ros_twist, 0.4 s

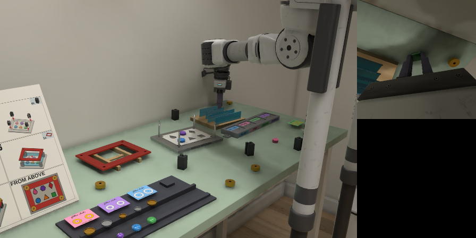R 771 -400 17, 0 0 -100, 51 -86 0, 22. Base. Camera -194 942 499, 63 -71 -32, -74 -67 3

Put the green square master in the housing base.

twist: {linear: {x: 0.000, y: 0.000, z: 0.025}, angular: {x: 0.00, y: 0.00, z: 0.00}}
gripper: {position: 0.012}
cmd_vel: {linear: {x: 0.000, y: 0.000}, angular: {z: 0.000}}
